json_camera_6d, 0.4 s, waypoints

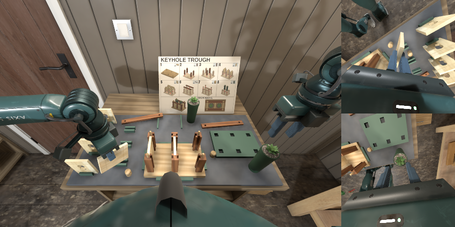R 326 56 402, 0 71 70, 100 0 -1, 42. L -196 134 444, -1 73 69, -71 -49 51, 8. Base. Head 0 45. Camera 554, 0 -71 -71
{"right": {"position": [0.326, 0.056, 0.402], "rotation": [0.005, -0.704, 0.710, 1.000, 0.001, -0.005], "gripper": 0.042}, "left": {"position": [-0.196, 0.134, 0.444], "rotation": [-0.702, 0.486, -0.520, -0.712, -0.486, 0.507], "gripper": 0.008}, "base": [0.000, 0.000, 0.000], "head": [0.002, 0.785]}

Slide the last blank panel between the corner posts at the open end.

{"right": {"position": [0.326, 0.055, 0.402], "rotation": [0.005, -0.704, 0.710, 1.000, 0.002, -0.005], "gripper": 0.042}, "left": {"position": [-0.174, 0.096, 0.431], "rotation": [-0.296, 0.437, -0.850, -0.952, -0.205, 0.226], "gripper": 0.000}, "base": [0.000, 0.000, 0.000], "head": [0.002, 0.785]}
